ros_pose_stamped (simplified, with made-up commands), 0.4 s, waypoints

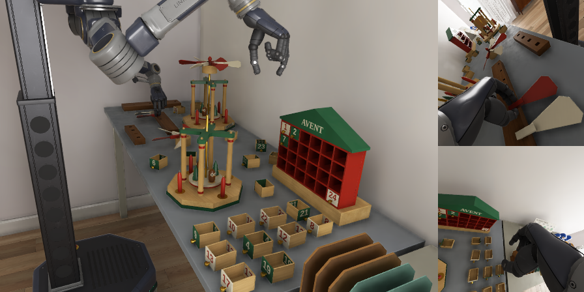R 404 -622 443, 0 0 -100, 86 -50 0, 22, tips 15 21 124, 15 73 126, 7 43 74, -10 40 66, -21 39 59. L 423 436 43, 3 0 -100, 6 100 0, 13, tips 15 -33 124, 23 -61 125, 6 -60 125, -10 -40 66, -22 -40 59. Base. Camera -63 -1313 568, 41 83 -37, 90 -43 4
right_pose: {position: {x: 0.4040, y: -0.6217, z: 0.4433}, orientation: {x: -0.867, y: -0.499, z: 0.001, w: 0.000}}
right_gripper: {position: 0.0223}
right_thumb: {thumb_x: 0.0149, thumb_y: 0.0208, thumb_z: 0.1242}
right_index: {index_x: 0.0150, index_y: 0.0730, index_z: 0.1256}
right_middle: {middle_x: 0.0065, middle_y: 0.0432, middle_z: 0.0738}
right_ring: {ring_x: -0.0097, ring_y: 0.0402, ring_z: 0.0658}
right_little: {little_x: -0.0214, little_y: 0.0388, little_z: 0.0592}
left_pose: {position: {x: 0.4226, y: 0.4355, z: 0.0435}, orientation: {x: 0.032, y: 0.999, z: 0.000, w: 0.017}}
left_gripper: {position: 0.0129}
left_thumb: {thumb_x: 0.0147, thumb_y: -0.0327, thumb_z: 0.1240}
left_index: {index_x: 0.0234, index_y: -0.0610, index_z: 0.1252}
left_middle: {middle_x: 0.0060, middle_y: -0.0602, middle_z: 0.1251}
left_ring: {ring_x: -0.0101, ring_y: -0.0402, ring_z: 0.0660}
left_little: {little_x: -0.0217, little_y: -0.0396, little_z: 0.0591}
base: {forward: 0.0000, left: 0.0000, turn_left: 0.000}

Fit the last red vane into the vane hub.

right_pose: {position: {x: 0.4034, y: -0.6224, z: 0.4432}, orientation: {x: -0.867, y: -0.499, z: 0.001, w: 0.000}}
right_gripper: {position: 0.0225}
right_thumb: {thumb_x: 0.0149, thumb_y: 0.0209, thumb_z: 0.1242}
right_index: {index_x: 0.0155, index_y: 0.0729, index_z: 0.1248}
right_middle: {middle_x: 0.0065, middle_y: 0.0433, middle_z: 0.0740}
right_ring: {ring_x: -0.0098, ring_y: 0.0402, ring_z: 0.0654}
right_little: {little_x: -0.0212, little_y: 0.0388, little_z: 0.0593}
left_pose: {position: {x: 0.4227, y: 0.4354, z: 0.0417}, orientation: {x: 0.032, y: 0.999, z: 0.000, w: 0.018}}
left_gripper: {position: 0.0000}
left_thumb: {thumb_x: 0.0146, thumb_y: -0.0349, thumb_z: 0.1240}
left_index: {index_x: 0.0234, index_y: -0.0565, index_z: 0.1252}
left_middle: {middle_x: 0.0060, middle_y: -0.0576, middle_z: 0.1246}
left_ring: {ring_x: -0.0102, ring_y: -0.0402, ring_z: 0.0657}
left_little: {little_x: -0.0218, little_y: -0.0397, little_z: 0.0587}
base: {forward: 0.0002, left: -0.0003, turn_left: 0.000}
